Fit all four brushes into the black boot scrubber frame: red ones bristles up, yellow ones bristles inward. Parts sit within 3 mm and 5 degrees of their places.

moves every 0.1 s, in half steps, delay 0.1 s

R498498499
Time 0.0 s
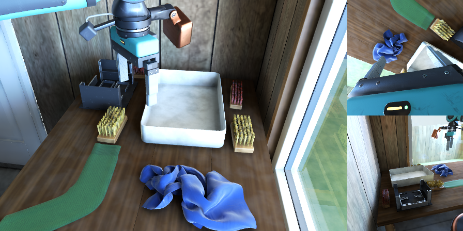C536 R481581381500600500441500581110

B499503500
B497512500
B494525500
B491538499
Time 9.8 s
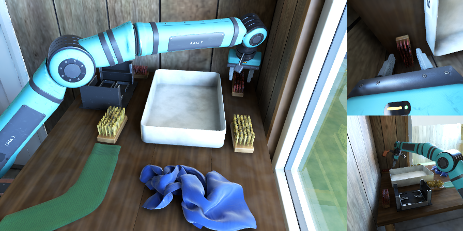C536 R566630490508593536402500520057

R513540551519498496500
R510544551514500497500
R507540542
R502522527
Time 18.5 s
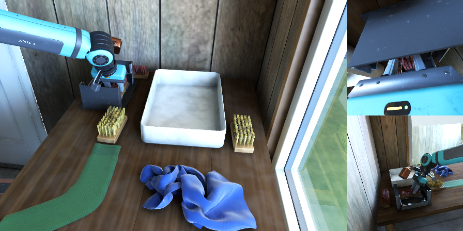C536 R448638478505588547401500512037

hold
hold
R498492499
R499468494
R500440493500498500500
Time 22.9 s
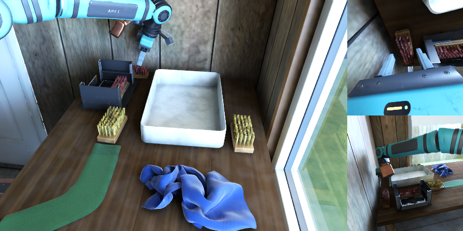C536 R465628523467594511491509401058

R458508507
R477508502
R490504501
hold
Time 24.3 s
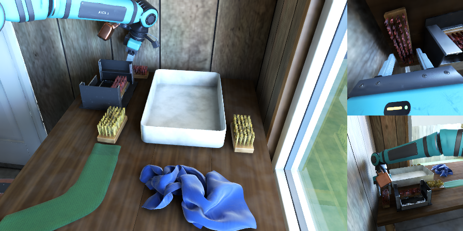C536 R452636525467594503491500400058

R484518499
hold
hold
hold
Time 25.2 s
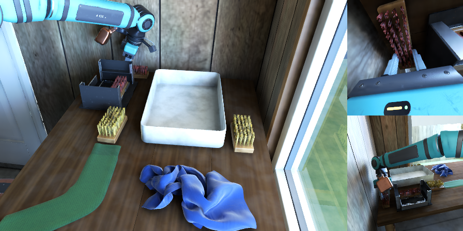C536 R449640525467594503491500400037

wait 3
R499468497
R499436497
R498400496500504500500
R495382492500508500500
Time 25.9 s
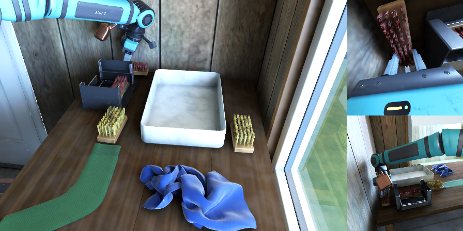C536 R449634525466594503491500400037

R492378486500518500500
R489388476500530500500
R484418469498538499500
R482448465498542499500
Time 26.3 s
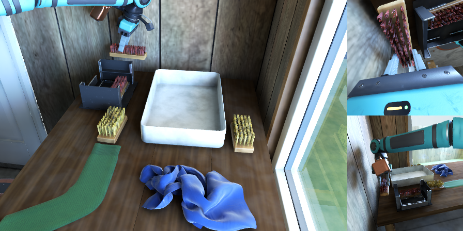C536 R448614523467594507478500402037

R482476465499544497500
R485490464499546497500
R485494464499546497500
R485496464498546499500
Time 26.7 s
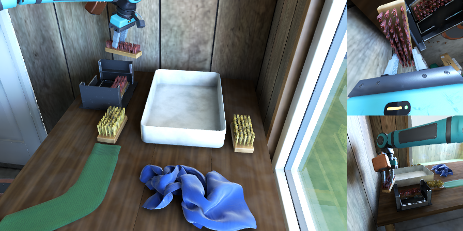C536 R445610517471595514453499412037

R482496465498544499500
R483496463498544499500
R483496463499544497500
R483496463499546497500
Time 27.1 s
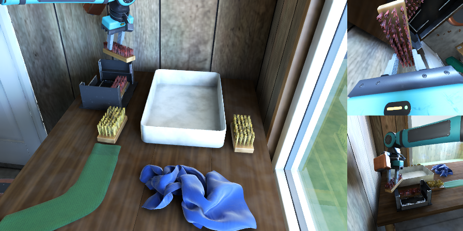C536 R443610511476595520431498428037

R485496464499546497500
R485494464498544499500
R486496463498544499500
R484494462498544499500
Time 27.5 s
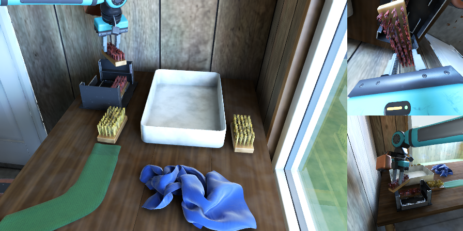C536 R440609505484595525413499450037

R484496462499546497500
R484496462499546497500
R486496463499544497500
R486496463498544499500
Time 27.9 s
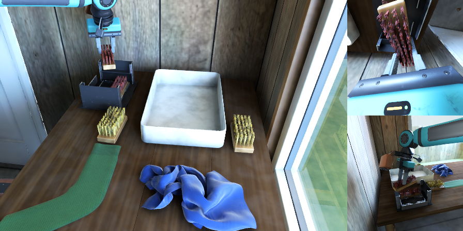C536 R438609498492596528403499476037

R485494464498544499500
R485498464498542499500
R486504470499536497500
R490512475499526497500
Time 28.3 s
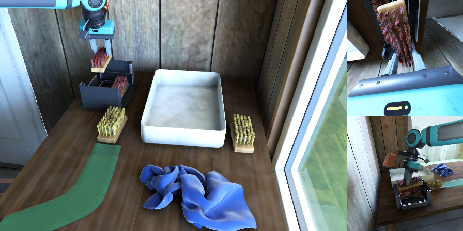C536 R435609492500596528400499502037

R493512484498516499500
R497510493
hold
R498500499
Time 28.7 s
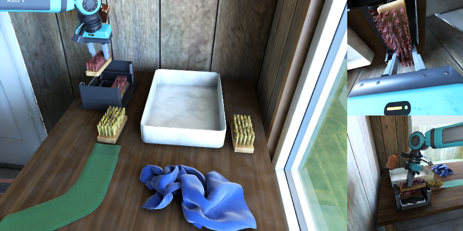C536 R434611490503596528401500512037

hold
hold
R498498499
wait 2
R498520499
R498546499
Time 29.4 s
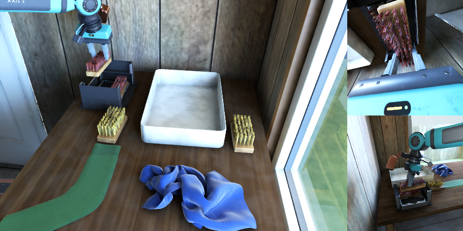C536 R434612490503596528401500512037

R497576501
R497590501
R497588498
R498576499
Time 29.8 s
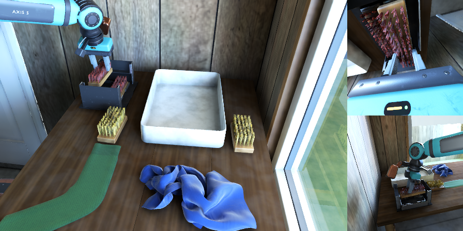C536 R434625490503596528401500512037

R498556499
R498538499
R499520502
R500508504
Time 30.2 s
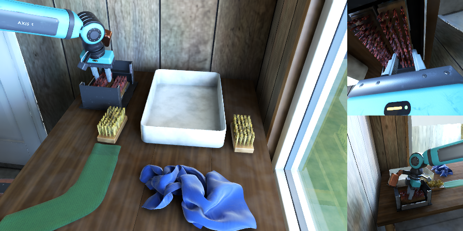C536 R434635490503596528401500512037

R500504504503500499500
R499504502507500500500
R499508497510500499500
R498510496510500499500
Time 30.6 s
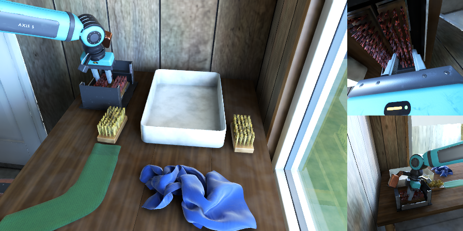C536 R434637491503595530401500512037

R498508496
R498504496
hold
R498500499500500500500
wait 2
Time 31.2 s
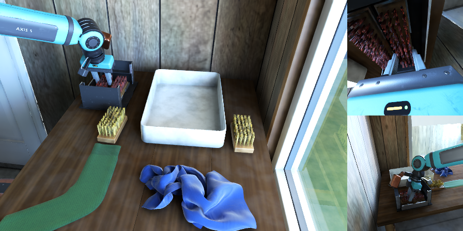C536 R434638490504594533401500512037

R498498499
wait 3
R498498499500500500510
R498498499500500500506
hold
hold
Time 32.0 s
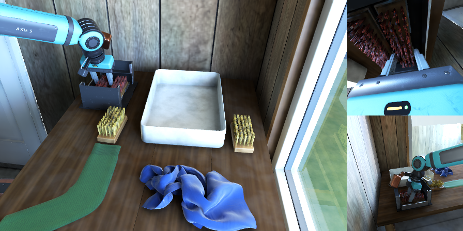C536 R434638490504594533401500512043

R499486497
R499460494
R499428490
R500398481
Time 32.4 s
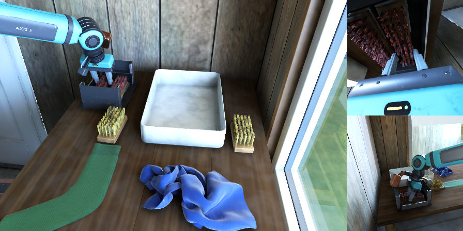C536 R434636490504594533401500512043

R504394463500502500506
R515416427
R523450392500502500510
R528478372498502499500
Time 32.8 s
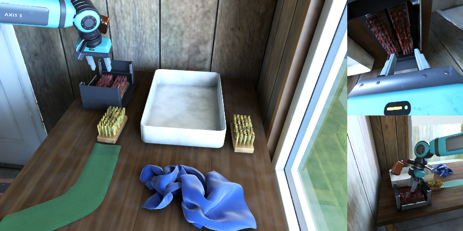C536 R435619484504594533401500513049

R528492364498502499505
R528500362497502501500
R529502360497502501505
R529500363497504501500
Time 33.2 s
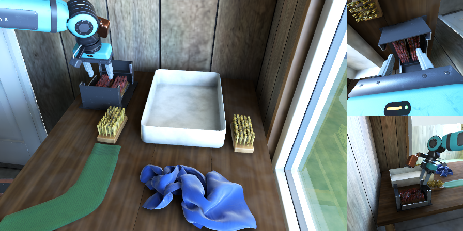C536 R440617461504594533401500514059

R529500363497504501505
R529502363
R529506363496502500504
R530516373
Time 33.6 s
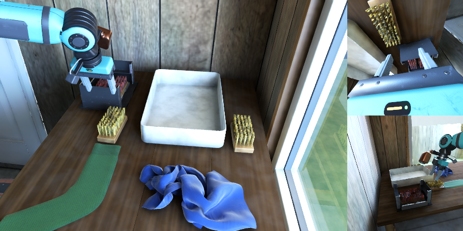C536 R446617438504594533401499515069

R527528397496502500500
R522542446
R515546488
R505536510
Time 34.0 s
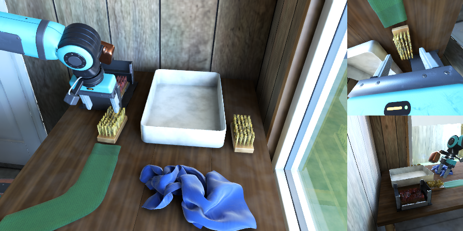C536 R451621419505595532401500516073

R501520510
hold
hold
hold
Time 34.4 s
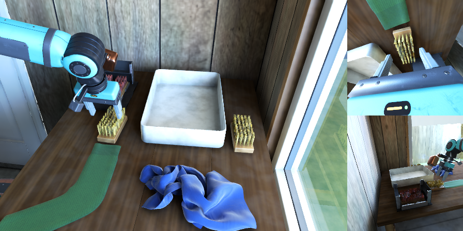C536 R452626421505595531401500516073

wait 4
R500514512
R501528522
R503544533
R503546533501502498500
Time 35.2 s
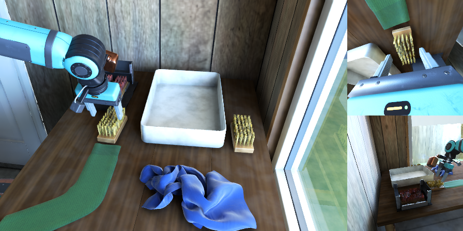C536 R452628422505595531401500516073

R503546533
R501540529
R501528522
R500514514
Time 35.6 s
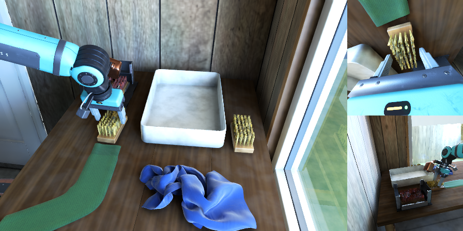C536 R453637428506595531401500517073

R500504504
hold
hold
R498498499500500500460
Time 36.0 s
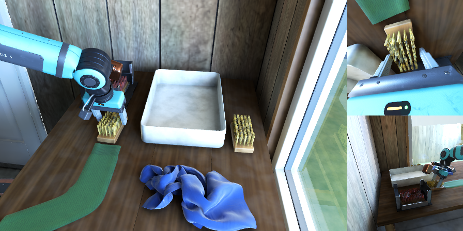C536 R453639430506595531401500517073

R497498501500500500460
R497498501500500500460
R497498501500500500490
R498498499500500500490
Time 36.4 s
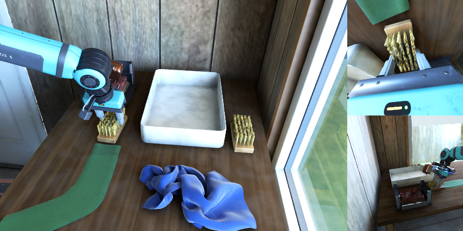C536 R453639430506595531401500517051

R498498499500500500490
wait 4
R493478500499502494500
R487462501497504486500
R476460504493508474500
R468474506489510465500
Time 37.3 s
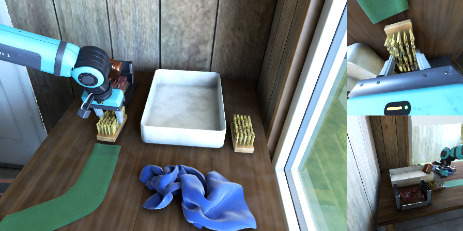C536 R453636430508595530402503518051

R462486507488510459500
R461490506487510457500
R461490506487512457500
R461490506487512457500
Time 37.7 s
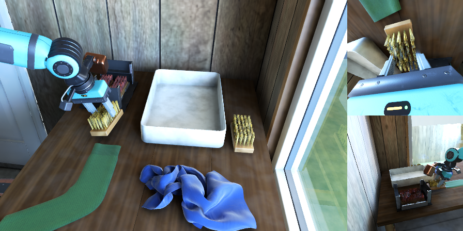C536 R447633431531592522406526523051

R461490506487512457500
R459488505485512455500
R459488505487512457500
R459488505487510457500
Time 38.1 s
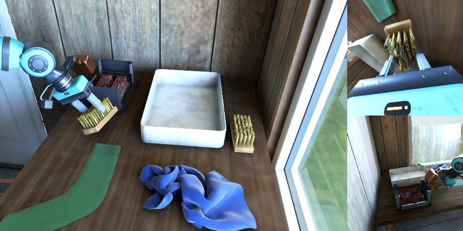C536 R440632432556582511418552526051

R459492505488510459500
R461496506488510459500
R471512505491508469500
R482528503495504478500
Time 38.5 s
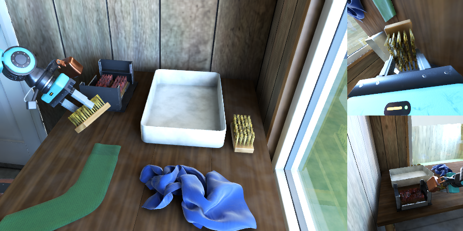C536 R433631433575566501436572526051

R492532502497502489500
R496524500499502494512
R498510499
hold
